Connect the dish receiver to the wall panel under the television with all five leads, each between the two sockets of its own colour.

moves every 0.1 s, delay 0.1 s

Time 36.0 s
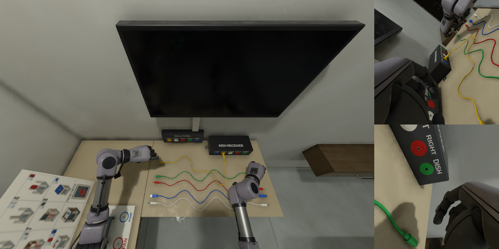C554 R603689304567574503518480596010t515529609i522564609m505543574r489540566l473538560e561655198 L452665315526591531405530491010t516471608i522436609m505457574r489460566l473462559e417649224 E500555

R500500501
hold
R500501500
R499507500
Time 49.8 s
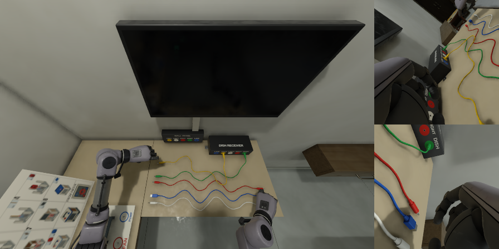C554 R601686266567574501521480596010t515529609i522564609m505543574r489540566l473538560e561642162 L452665315526591531405530491010t516471608i522436609m505457574r489460566l473462559e417649224 E500555

hold
R501502499500500500500
R500500500
hold
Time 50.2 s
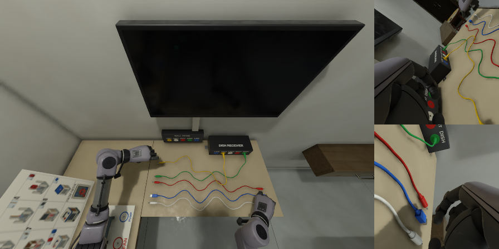C554 R602691264567574500522480595010t515529609i522564609m505543574r489540566l473538560e562642162 L452665315526591531405530491010t516471608i522436609m505457574r489460566l473462559e417649224 E500555

hold
hold
R499499502
hold
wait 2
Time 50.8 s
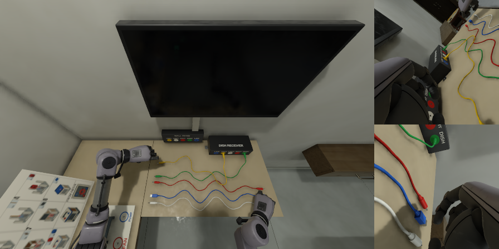C554 R601690265567574500522480595010t515529609i522564609m505543574r489540566l473538560e561642162 L452665316526591531405530491010t516471608i522436609m505457574r489460566l473462559e417649224 E500555

R500507499
R499515498
R499519498500499500500
R499519498
